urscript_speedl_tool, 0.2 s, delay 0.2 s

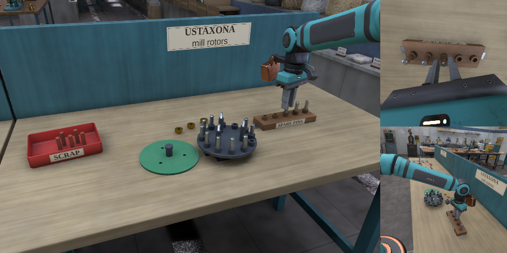R 344 424 940, 0 100 0, -81 0 -59, 22. Base. Camera 1294, 0 48 88, 100 0 0

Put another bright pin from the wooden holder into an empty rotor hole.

speedl(in_tool([-0.001, 0.006, -0.002, 0.00, 0.00, 0.00]), a=5)
rq_move(203)
set_base([0.000, 0.000, 0.00])
